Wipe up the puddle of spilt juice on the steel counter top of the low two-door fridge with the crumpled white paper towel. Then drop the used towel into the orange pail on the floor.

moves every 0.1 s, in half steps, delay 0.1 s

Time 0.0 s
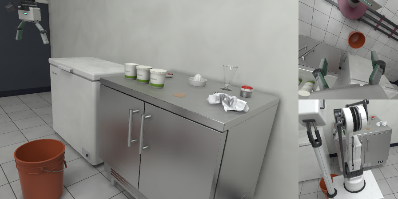C517 R363518518498600508402496520126e284432417

hold
B500498500
B500492500
B500484500
B500476500
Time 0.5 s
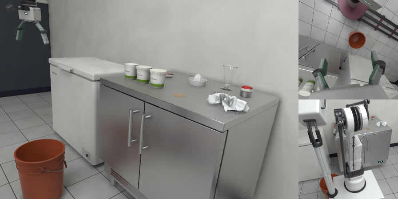C517 R365518515498600508402496520126e286432414

B500469500
B500461500
B500455500
B500449500
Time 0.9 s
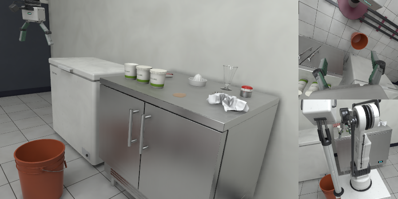C517 R377518504498600508402496520126e298432403

B499444500
B499439500
B500436500
B500433500
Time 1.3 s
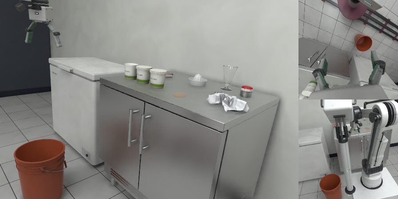C517 R395518485498600508402496520126e316432384

B500431500
B500429500
B500429500
B500430500
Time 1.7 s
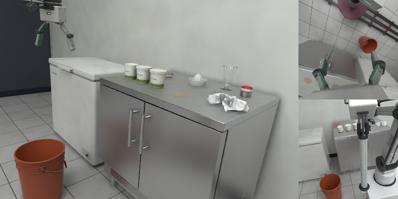C517 R417518463498600508402496520126e337432362

B499431500
B499433500
B500437500
B500441500
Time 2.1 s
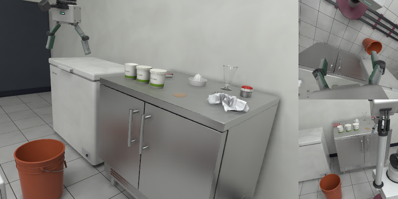C517 R437518442498600508402496520126e358432341

B500446500
B500451500
B500457500
B500464500
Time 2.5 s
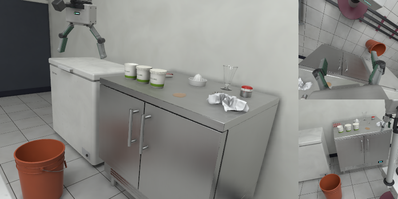C517 R452518427498600508402496520126e373432326

B500472500
B500479500
B500486500
hold
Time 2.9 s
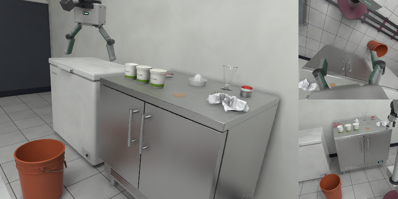C517 R459518420498600508402496520126e380432319

hold
hold
hold
hold
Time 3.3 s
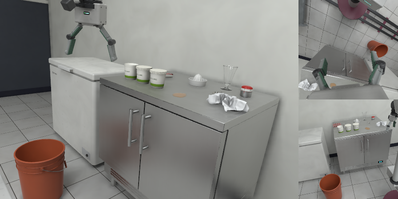C517 R459518420498600508402496520126e380432319

hold
R522502510498488496500
R548506522494474491500
R583510538491458485500
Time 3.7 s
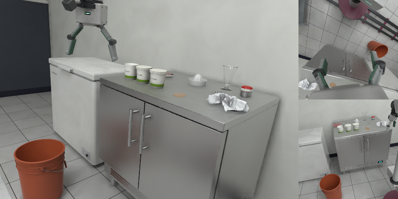C517 R461518420498600508401497517126e381432319

R608514550489444481500
R627516558488434475500
R638518563484428473500
R644518564485426471500
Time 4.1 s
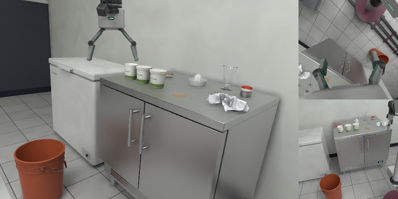C517 R478520428507600502401508486126e391429331

R646518565484424470500
R648518567485424471500
R645518567484424470500
R647516568485424471500
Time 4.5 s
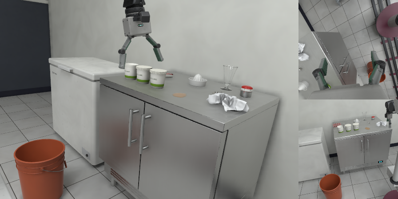C517 R504524440524597500421519442126e407429350

R647516568485424468500
R647516568487422470500
R647516568487422470500
R646516570485422471500
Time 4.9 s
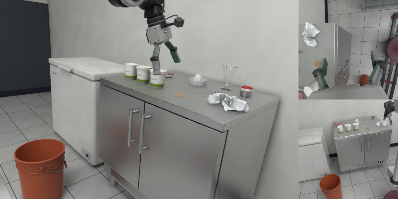C517 R528526451537593506457523413126e419431361

R647516568484424470500
R646516570485424468500
R646516570487424470500
R646516570487424470500
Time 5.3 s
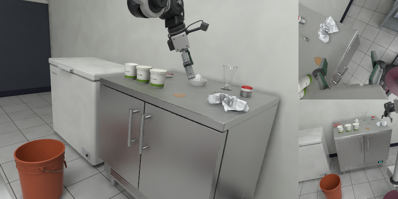C517 R551529462547587516500518402126e432437371

R644516569485424471500
R639516566487426472500
R628514561489432473500
R606510551491442477500
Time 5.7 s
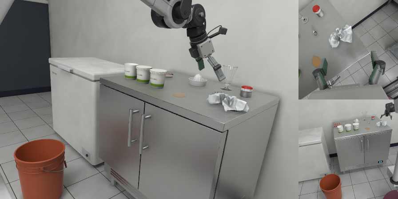C517 R574532472550582529542507409126e447446379

R582508540493456481500
R551504524496472488500
hold
hold
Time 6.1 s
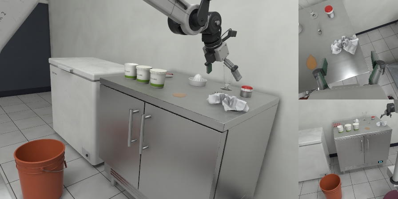C517 R584533477550579536558500419126e454451382

hold
hold
hold
R511524517
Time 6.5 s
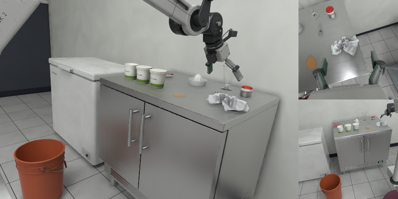C517 R585533477550579537559500420126e455451382

R522548532
R536576550500498500500
R542590559
R543596562500496500500
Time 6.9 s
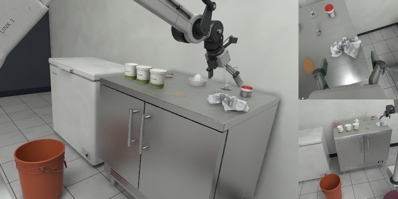C517 R589543484550579537560500420126e461458388

R544596560
R540584553
R536572543
R533562534
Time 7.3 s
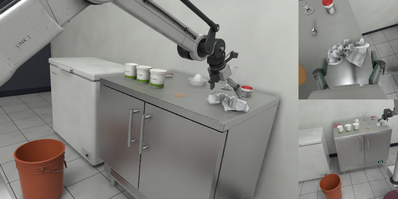C517 R595555492549579537561500421126e468468394

R532556528500500500460
R531550525500500500460
R526544522500500500460
R519530515500500500490
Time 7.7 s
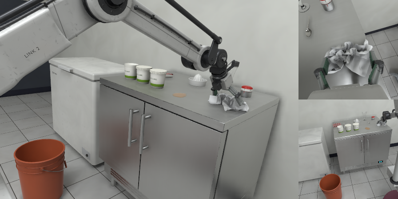C517 R601565497549579537561500421108e474480399

R510516507500500500490
R503506502500500500490
R500502500500500500490
R500500500500500500490
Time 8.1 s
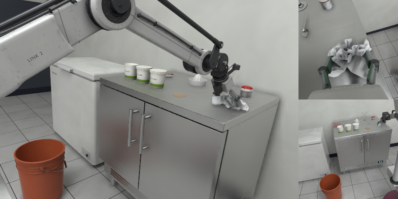C517 R602567498549579537561500421100e475482400

R500500500500500500490
R500500500500500500490
R500500500500500500490
R500500500500500500490
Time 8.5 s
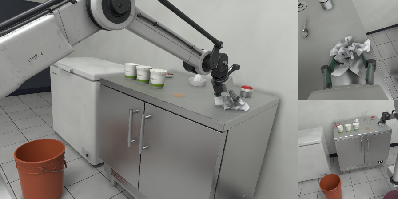C517 R602567498549579537561500421079e475483400

R500500500500500500490
R500500500500500500490
R500500500500500500490
R500500500500500500490
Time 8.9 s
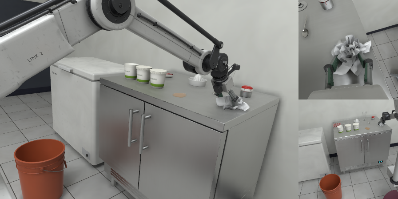C517 R602567498549579537561500421059e475483400

R500500500500500500490
R500500500500500500490
R500500500500500500490
R500500500500500500490
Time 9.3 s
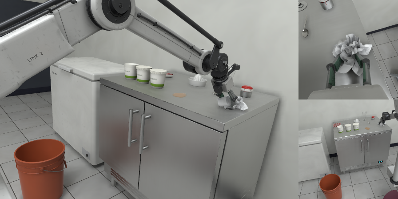C517 R602567498549579537561500421039e475483400

R500500500500500500490
R500500500500500500490
R500500500500500500490
R500500500500500500490
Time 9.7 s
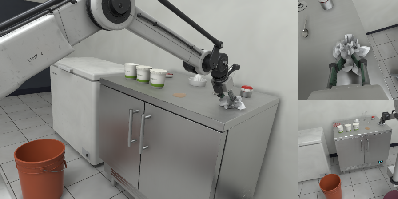C517 R602567498549579537561500421019e475483400

R500500500500500500490
R500500500500500500493
hold
hold
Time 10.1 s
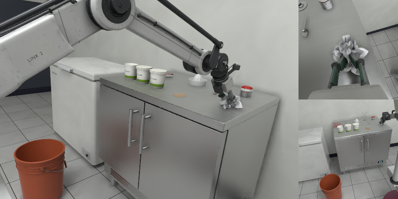C517 R602567498549579537561500421004e475483400

R500490500
R498466499
R495436497
R493406496
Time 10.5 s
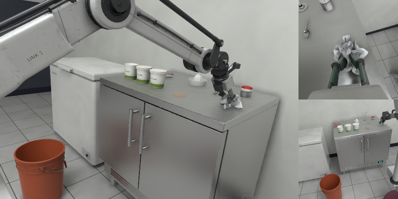C517 R602563498549579537561500421004e475481399

R487386498
R474378507500498500500
R453386520500496500500
R430408537500492500500
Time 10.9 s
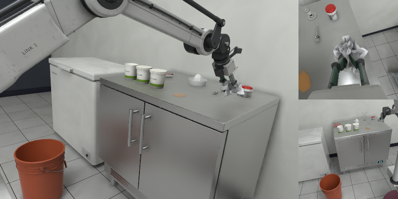C517 R599547498548579537561500421004e471475397

R409434555500486500500
R395460567500484500500
R391478574500484500500
R388488575500484500500
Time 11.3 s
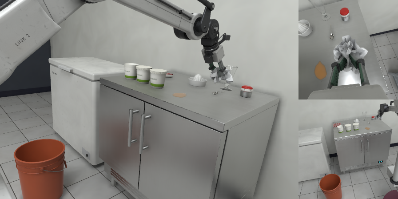C517 R583536508545579541567500426004e462466398

R387492576500484500500
R387492576499484502500
R387492576499484502500
R388492575499484502500
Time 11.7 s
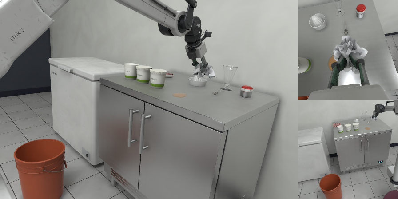C517 R565535521542579544573500432004e454462401

R396492570499486502500
R411494561500488500500
R434496545500490500500
R459496526
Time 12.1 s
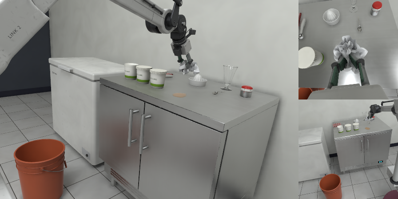C517 R550534531538580547578499437004e449461403

hold
hold
hold
hold
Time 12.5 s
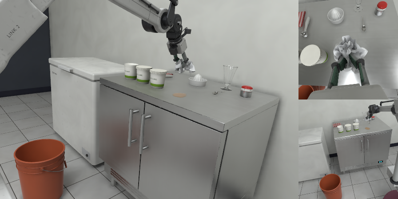C517 R548533532538580547579499439004e448460404

hold
hold
R500536500
R497574501
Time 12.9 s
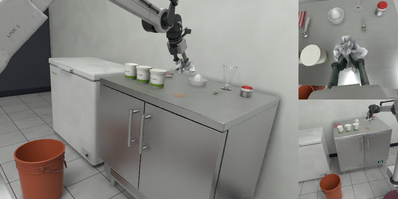C517 R548534532537580547579500439004e448461404

R496614502
R494632501
R496630499
R496618499
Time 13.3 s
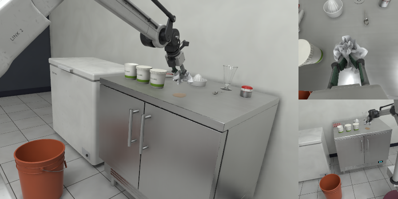C517 R547553533538579548579500439004e450465407

R497598501
R498582499
R495564497
R493546493
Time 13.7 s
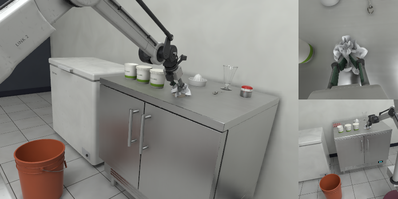C517 R547567533538579548579500439004e452469410

R499528487
R507514486
R517514492
R525514502
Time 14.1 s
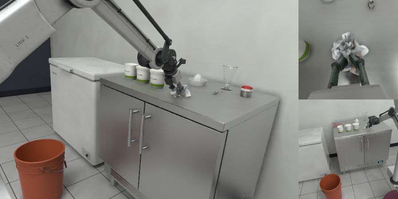C517 R546570531538579548579500439004e453470410

R528514516
R526514527499500502500
R517514535
R508514539
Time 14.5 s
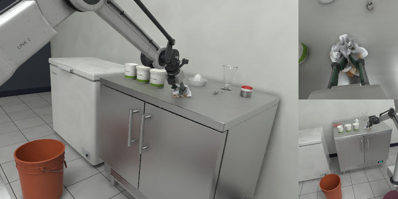C517 R550570532537580548579500439004e454472411

R495514537
R483514532
R476514522
R469514511
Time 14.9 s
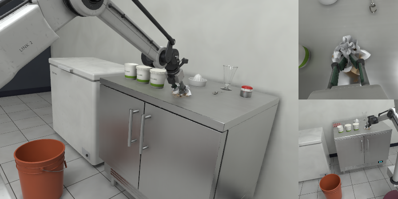C517 R549570537538580548579499439004e454475414

R467514500
R467514492
R469514485
R474514478
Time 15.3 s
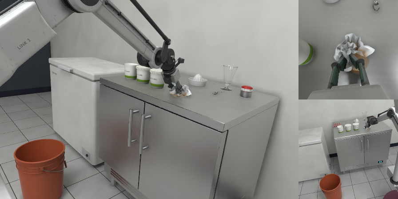C517 R544570536538579548579499439004e452473413

R477514473
R482514469
R489514466
R495514463
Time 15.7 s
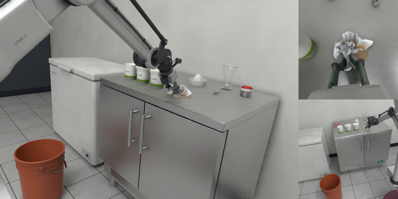C517 R541570532538579549579500439004e450468410

R504514462
R512514464
R523514469
R531514475
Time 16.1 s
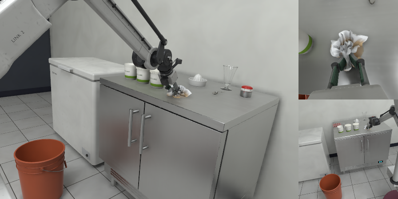C517 R541570527537579549579500439004e450465408

R542514484
R545514497
R547514509
R546514518
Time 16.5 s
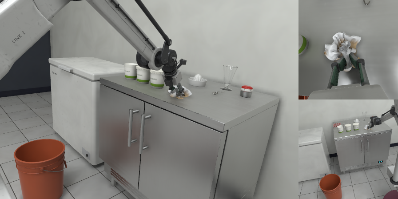C517 R546570524537579548579500439005e452466407

R543514529
R539514535
R533514544
R528514548
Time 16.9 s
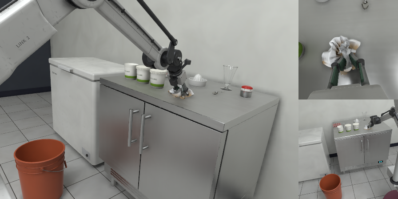C517 R552570528537580548579500439004e455470409

R521514552
R514514555
R503514557
R494514556
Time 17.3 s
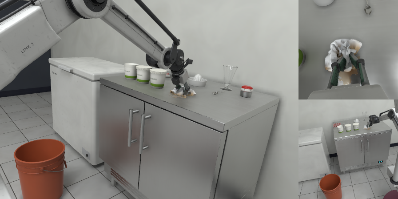C517 R555570536537580547579500439004e458478414

R491514542
R493514529
hold
hold
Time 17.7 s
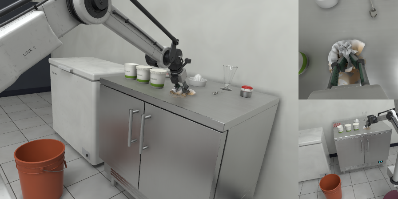C517 R554570540538580547579499439004e457480416

hold
hold
hold
R486510517
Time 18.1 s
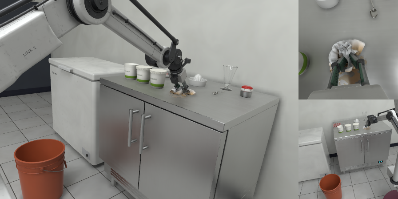C517 R554570540538580547579499439004e457480416

R470508523
R455506521
R447506511
R446506495
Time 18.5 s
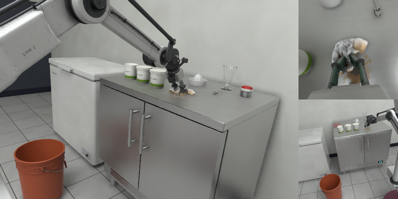C517 R550570543538579548579499439004e456480417

R444506482
R449506469
R455506459
R463506451
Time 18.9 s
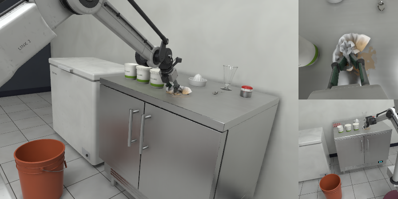C517 R540570539538579548579500439004e450472414

R469506446
R477506441
R486506438
R500506435
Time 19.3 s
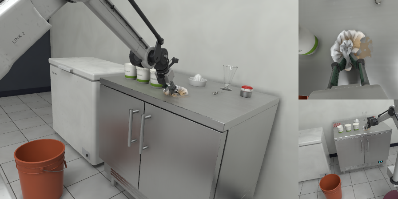C517 R536570530538579548579500439004e448465409

R513506434
R530506441
R544506452
R558506471
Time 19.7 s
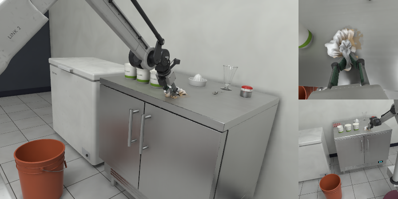C517 R539570521537579548579500439004e449461404

R565506488
R567506508
R567506523
R562506536
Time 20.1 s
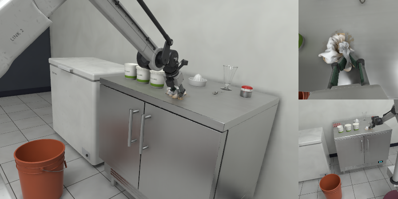C517 R548570520537580548579500439004e452464404

R556506546
R547506555
R540506560
R529506565
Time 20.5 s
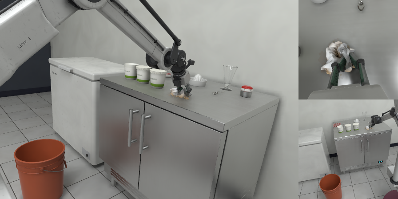C517 R556570526537580547579500439004e457471408

R521506569
R509506573
R497506573
R484506568
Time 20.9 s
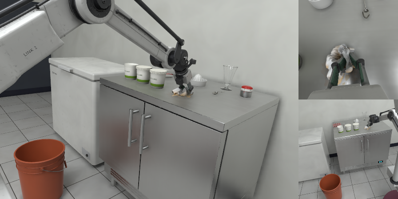C517 R559570538537580547579500439004e460481415

R473506563
R457506551
R443506539
R436506517
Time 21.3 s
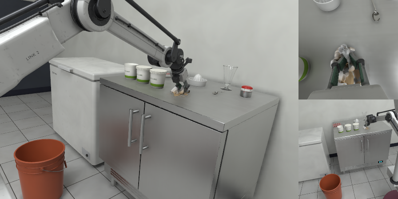C517 R554570546537580547579500439004e458484419

R432506501
R433506485
R439506472
R444506461
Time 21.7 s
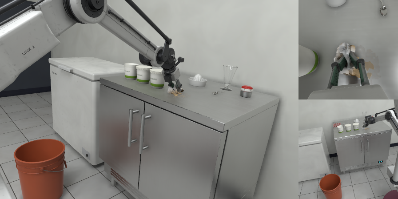C517 R544570545538579548579500439004e452477418

R450506452
R457506445
R465506441
R474506435
